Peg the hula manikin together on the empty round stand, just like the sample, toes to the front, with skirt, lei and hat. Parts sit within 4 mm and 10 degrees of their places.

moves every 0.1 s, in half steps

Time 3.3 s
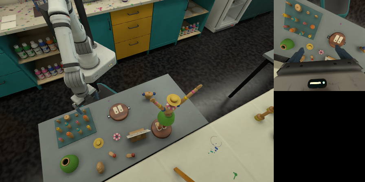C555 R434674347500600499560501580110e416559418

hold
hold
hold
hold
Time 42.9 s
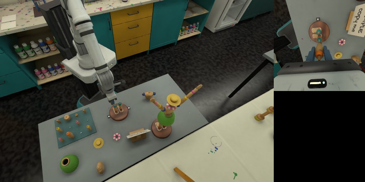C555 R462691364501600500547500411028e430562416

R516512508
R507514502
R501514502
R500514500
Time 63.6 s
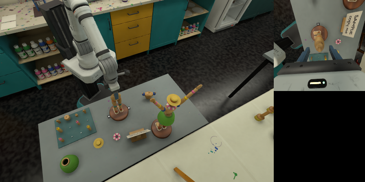C555 R468673367500600499544499410068e426557428

R476464478
R452496461
R434524442500504500500
R428538427500506500500
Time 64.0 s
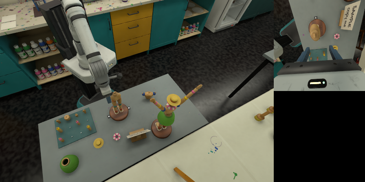C555 R457671357500600500543499410068e423557426

R427544420500508500500
R429546416500508500500
R432548416498508501500
R437548412498508501500
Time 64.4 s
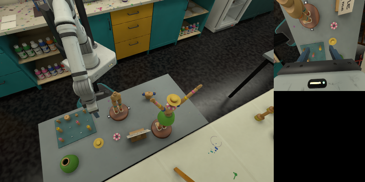C555 R443680341501600500538500407068e421563410

R439548413498506501500
R440550410498506501500
R441550409498508501500
R443550408500508500500
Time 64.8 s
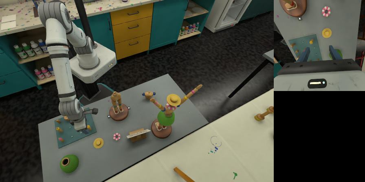C555 R430690322500600500533500406068e418573393

R445550406500506500500
R445548406498506501500
R443546408498506501500
R443546408498504501500
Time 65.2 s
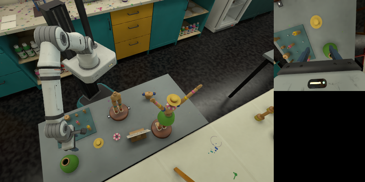C555 R418701302500600501528501404068e413588377

R440546407498504501500
R441544412498504501500
R448536427
R458526444497502500500
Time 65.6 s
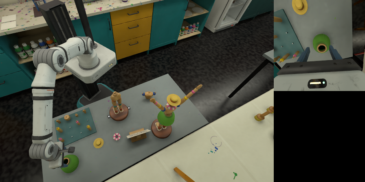C555 R404710282500600501526501403068e407606365

R478512469
R494504489
hold
hold
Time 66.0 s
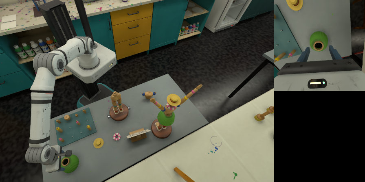C555 R402712280500600500525500403068e405610362

R498516501
R497532505
R497536505
R498528501
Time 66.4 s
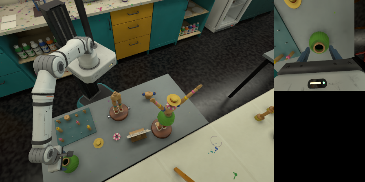C555 R402718280500600500525500403068e405612361

R500516500
hold
hold
hold
R500500500500500500460
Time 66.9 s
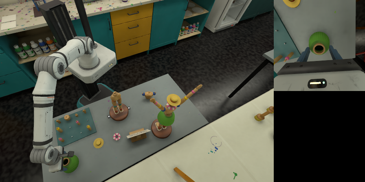C555 R402719280500600500525500403068e405614361

R500500500500500500460
R500500500500500500460
R500500500500500500460
R500500500500500500460
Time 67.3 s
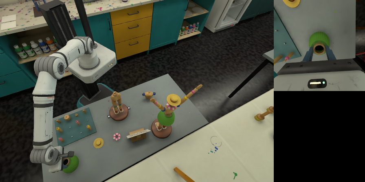C555 R402719280500600500525500403042e405614361

R500500500500500500490
R502488506500500500490
R507468512500500500490
R521444527
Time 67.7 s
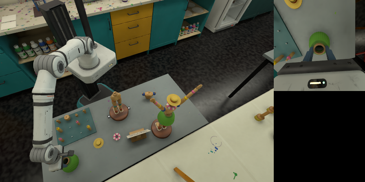C555 R402716282500600500525500403041e405611362

R537426547
R549418566500502500500
R553416578
R556418581
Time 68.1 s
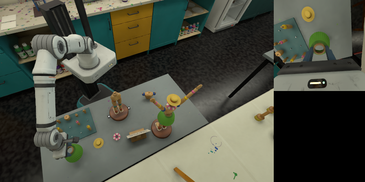C555 R412699295500600499525499403041e410591374

R558418581
R558420581
R558420581503502500500
R558420581
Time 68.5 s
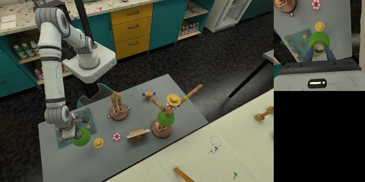C555 R425682312500600499524499403041e415574391

R558418581
R557418582502502499500
R557420582
R558422581
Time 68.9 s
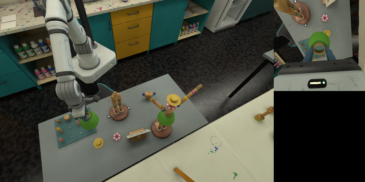C555 R437665330500600499523499403041e418563410

R561424582
R564428585
R565432586500502500500
R570444590
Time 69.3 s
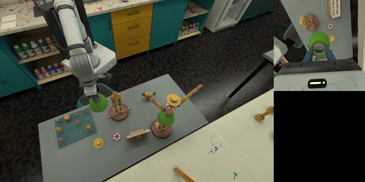C555 R451649348500600499522499403041e418556428

R579462591
R574488582503500500500
R562514563
R544522540
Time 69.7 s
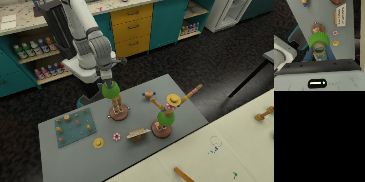C555 R466646365499600499522499402041e418554438

R521512517
hold
hold
hold
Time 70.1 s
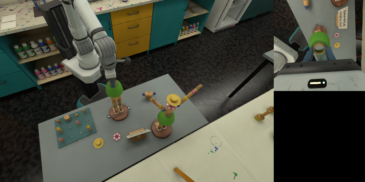C555 R468648368500600500522500402041e419554438

R500526497
R499552496499500498500
R500562497
R500556500
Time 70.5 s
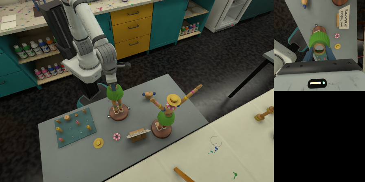C555 R469657367500600500522500402041e421555434

R500548500
R500540500
R500538500
R500536500
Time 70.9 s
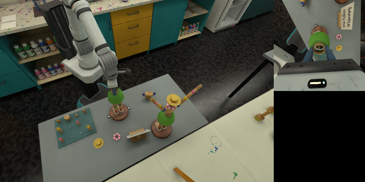C555 R469666367500600499522499402041e424556430

R500530500
R498524501
R498518501
R500514500
